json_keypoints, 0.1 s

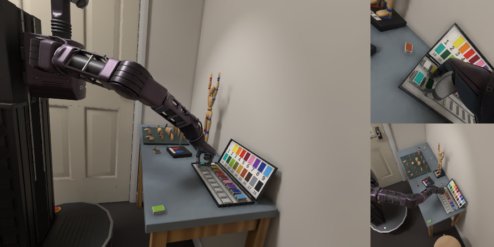R 630 -236 26, 0 0 -100, 100 0 0, 16, tips 12 19 104, 13 57 105, 5 38 53, -9 36 47, -18 35 43. Base. Camera 336 -841 345, 29 93 -22, 96 -27 12
{"arm": {"points": [629.4, -236.7, 146.4, 612.1, -236.4, 26.3, 647.6, -236.4, 26.4], "thumb": [12.3, 19.1, 104.2], "index": [13.1, 56.7, 105.2], "middle": [5.4, 37.9, 52.6], "ring": [-8.6, 35.7, 47.0], "little": [-18.2, 34.9, 42.6]}, "base": [0.0, 0.0, 0.000]}

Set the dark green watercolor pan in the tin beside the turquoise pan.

{"arm": {"points": [630.5, -237.7, 138.4, 613.6, -237.0, 18.4, 648.0, -237.6, 18.5], "thumb": [11.9, 18.1, 104.2], "index": [13.1, 57.3, 105.2], "middle": [5.4, 38.0, 52.5], "ring": [-8.7, 35.9, 46.7], "little": [-17.6, 34.2, 43.1]}, "base": [-0.1, 0.1, 0.000]}
